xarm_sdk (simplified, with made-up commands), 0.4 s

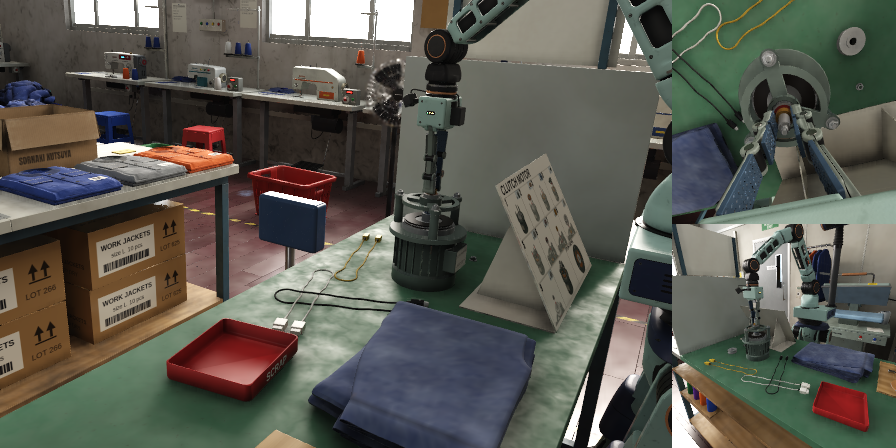R 508 -108 226, 0 0 -100, -1 -100 0, 21. Base. Camera 64 1067 520, 48 -82 -31, -86 -51 5
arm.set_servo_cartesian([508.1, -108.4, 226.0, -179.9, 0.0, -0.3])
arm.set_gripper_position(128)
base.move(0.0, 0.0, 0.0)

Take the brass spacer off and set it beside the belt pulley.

arm.set_servo_cartesian([508.1, -108.4, 249.0, -180.0, 0.0, -0.3])
arm.set_gripper_position(0)
base.move(0.0, 0.2, 0.0)
